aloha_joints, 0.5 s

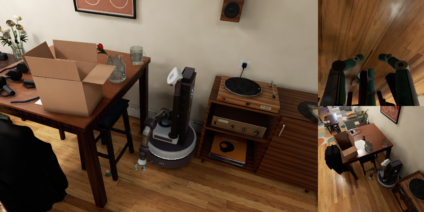R joints -80 65 96 5 -6, 135 431 140, 4 23 -97, 6 97 23, 37, tips 0 -25 123, 22 13 123, -22 13 124. Torso joints 19. Camera -369 1528 1729, 25 -77 -59, -94 -33 3
[-1.398, 1.136, 1.681, 0.086, -0.109, 0.31, 0.000, -0.025, 0.123, 0.022, 0.013, 0.123, -0.022, 0.013, 0.124, 0.019]

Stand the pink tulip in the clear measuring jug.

[-1.294, 1.280, 1.527, 0.018, 0.241, 0.22, 0.000, -0.020, 0.122, 0.015, 0.009, 0.122, -0.015, 0.009, 0.122, 0.019]
